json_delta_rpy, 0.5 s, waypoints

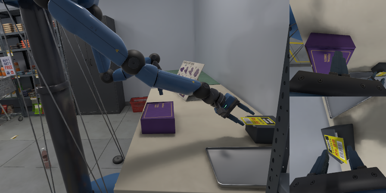R 790 -154 892, 81 -14 -57, -56 10 -82, 51. L 445 176 937, 12 -36 -93, 98 -12 17, 0. Base. Camera 412 -836 1222, -7 96 -28, 99 4 -9

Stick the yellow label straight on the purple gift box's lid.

{"right": {"position": {"x": -0.2, "y": -0.1, "z": 0.2}, "grip": 0.00}, "left": {"position": {"x": -0.3, "y": 0.0, "z": 0.3}}}
